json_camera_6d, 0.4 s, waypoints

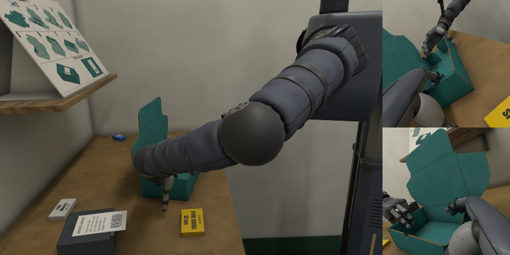R -7 96 1063, -21 65 -73, -94 -34 -4, 94, tips -5 -12 117, 21 97 125, 5 98 125, -12 115 120, -33 116 93. L -66 190 862, 1 85 53, -14 52 -84, 96, tips 16 12 123, 24 -106 124, 6 -106 125, -10 -40 66, -22 -39 60. Base. Camera 487, -4 -95 -31
{"right": {"position": [-0.007, 0.096, 1.063], "rotation": [0.271, -0.677, -0.684, -0.940, -0.338, -0.038], "gripper": 0.094, "thumb": [-0.005, -0.012, 0.117], "index": [0.021, 0.097, 0.125], "middle": [0.005, 0.098, 0.125], "ring": [-0.012, 0.115, 0.120], "little": [-0.033, 0.116, 0.093]}, "left": {"position": [-0.066, 0.190, 0.862], "rotation": [0.990, 0.063, -0.124, -0.139, 0.524, -0.840], "gripper": 0.096, "thumb": [0.016, 0.012, 0.123], "index": [0.024, -0.106, 0.124], "middle": [0.006, -0.106, 0.125], "ring": [-0.010, -0.040, 0.066], "little": [-0.022, -0.039, 0.060]}, "base": [0.000, 0.000, 0.000]}

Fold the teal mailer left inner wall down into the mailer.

{"right": {"position": [-0.007, 0.100, 1.064], "rotation": [0.260, -0.686, -0.679, -0.945, -0.325, -0.033], "gripper": 0.092, "thumb": [-0.007, -0.010, 0.117], "index": [0.021, 0.097, 0.125], "middle": [0.004, 0.098, 0.125], "ring": [-0.015, 0.113, 0.120], "little": [-0.033, 0.117, 0.093]}, "left": {"position": [-0.067, 0.167, 0.855], "rotation": [0.990, 0.062, -0.125, -0.139, 0.525, -0.840], "gripper": 0.085, "thumb": [0.015, 0.002, 0.124], "index": [0.024, -0.096, 0.125], "middle": [0.006, -0.097, 0.125], "ring": [-0.010, -0.040, 0.066], "little": [-0.021, -0.039, 0.060]}, "base": [0.000, 0.000, 0.000]}
